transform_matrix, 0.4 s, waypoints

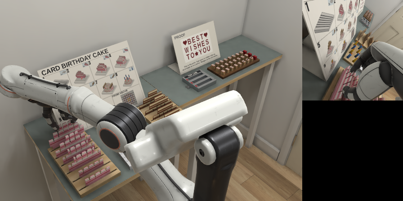R 703 109 132, -1 1 -100, 3 -100 -1, 25, tips 22 34 176, 22 99 178, 9 61 97, -14 57 86, -30 57 78. Base. Camera -234 387 973, 63 -46 -62, -59 -81 0
matrix: 0.999 0.035 -0.008 0.703 0.035 -0.999 0.007 0.109 -0.008 -0.007 -1.000 0.132; gripper: 0.025; thumb: 0.022 0.034 0.176; index: 0.022 0.099 0.178; middle: 0.009 0.061 0.097; ring: -0.014 0.057 0.086; little: -0.030 0.057 0.078
base: 0.000 0.000 0.000

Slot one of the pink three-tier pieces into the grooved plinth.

matrix: 0.999 0.030 -0.015 0.690 0.030 -1.000 0.006 0.092 -0.014 -0.006 -1.000 0.205; gripper: 0.011; thumb: 0.022 0.042 0.175; index: 0.023 0.091 0.176; middle: 0.009 0.062 0.091; ring: -0.014 0.059 0.080; little: -0.030 0.058 0.074
